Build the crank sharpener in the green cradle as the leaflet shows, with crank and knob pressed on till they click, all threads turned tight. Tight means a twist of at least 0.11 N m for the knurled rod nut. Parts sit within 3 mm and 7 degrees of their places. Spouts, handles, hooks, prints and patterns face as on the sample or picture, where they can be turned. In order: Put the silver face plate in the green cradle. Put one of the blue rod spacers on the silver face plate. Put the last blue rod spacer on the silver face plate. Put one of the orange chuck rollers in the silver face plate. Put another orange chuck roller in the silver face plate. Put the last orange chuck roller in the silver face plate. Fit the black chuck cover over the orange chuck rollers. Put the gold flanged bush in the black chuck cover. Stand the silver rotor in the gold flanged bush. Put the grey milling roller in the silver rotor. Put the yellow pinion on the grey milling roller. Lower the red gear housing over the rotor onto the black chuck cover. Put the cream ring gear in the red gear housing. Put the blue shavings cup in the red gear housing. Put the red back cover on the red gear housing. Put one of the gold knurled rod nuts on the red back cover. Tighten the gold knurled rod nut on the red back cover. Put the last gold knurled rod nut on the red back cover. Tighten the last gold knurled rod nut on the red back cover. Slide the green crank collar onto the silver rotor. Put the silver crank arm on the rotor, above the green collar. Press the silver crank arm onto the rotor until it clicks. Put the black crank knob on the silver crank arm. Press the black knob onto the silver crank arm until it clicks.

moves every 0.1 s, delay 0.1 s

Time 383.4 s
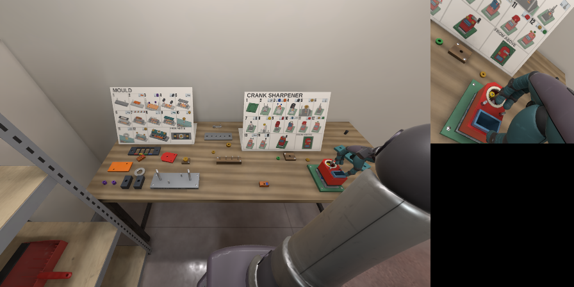C545 R623626342499600498505502600047t515516625i524578626m506578626r490540566l479539560e558535274 E500545

R450491527500502499500
R441493530500502499500
R436495531500503499500i500501500
R433497530
R431498529501502500500
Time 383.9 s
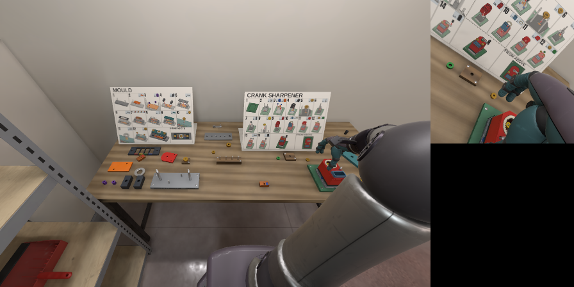C545 R605623352500600498508502600072t515503625i524590626m506590625r490540566l479539560e549532271 E500545

R431499527501502500500
R431500526501502500500
R430501525
R430501524500502500500
R429501523500502500500
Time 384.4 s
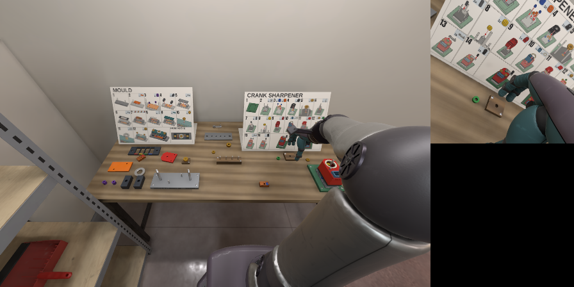C545 R579623363500600498511502599072t515503625i524590626m506590625r490540566l479539560e541531268 E500545

R429502521
R428503520501502500500
R428503518501502500500
R427503517501503500500
R428504516
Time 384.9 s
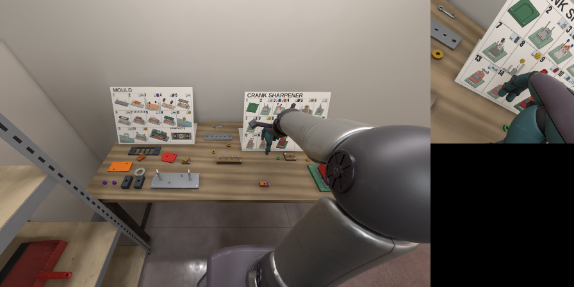C545 R551624372501600498513502599072t515503625i524590626m506590625r490540566l479539560e538531268 E500545

R428505515501503500500
R428506513
R427505512501502500500
R427506510500502500500
R427506509500503500500
